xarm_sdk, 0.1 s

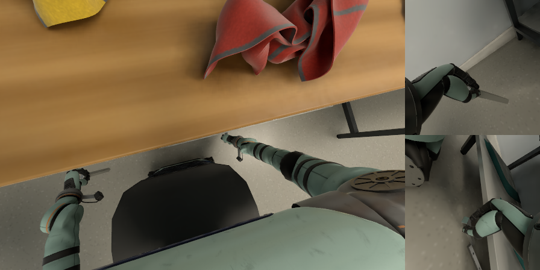R 302 -285 109, 1 -19 -98, 65 75 -14, 4, tips 14 28 104, 14 50 105, 5 38 53. L 289 355 335, 0 0 -100, -94 -34 0, 2, tips 12 -33 103, 17 -45 104, 3 -51 106. Base. Head -15 55. Camera 307 -19 1010, 5 -15 -99, -22 -97 13
right.set_servo_cartesian([302.3, -284.8, 109.2, -172.1, 7.8, 139.9])
right.set_gripper_position(38)
right.move_thumb(13.9, 27.6, 104.5)
right.move_index(14.5, 50.2, 104.7)
right.move_middle(5.4, 37.6, 52.6)
left.set_servo_cartesian([289.2, 354.8, 335.5, -179.9, 0.0, -70.1])
left.set_gripper_position(25)
left.move_thumb(12.3, -33.0, 103.3)
left.move_index(17.1, -45.0, 104.2)
left.move_middle(3.1, -50.9, 105.6)
base.move(0.0, 0.0, 0.0)
head.move(-15.1, 55.0)

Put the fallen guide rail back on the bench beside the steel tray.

right.set_servo_cartesian([301.1, -290.9, 109.6, -171.7, 8.0, 138.5])
right.set_gripper_position(0)
right.move_thumb(18.5, 43.2, 99.2)
right.move_index(15.7, 37.6, 100.3)
right.move_middle(5.3, 37.6, 52.6)
left.set_servo_cartesian([289.2, 354.8, 336.2, -179.9, 0.0, -70.1])
left.set_gripper_position(0)
left.move_thumb(11.3, -43.0, 99.3)
left.move_index(17.0, -44.6, 104.0)
left.move_middle(3.9, -40.8, 101.1)
base.move(0.0, 0.2, 0.0)
head.move(-15.0, 55.0)
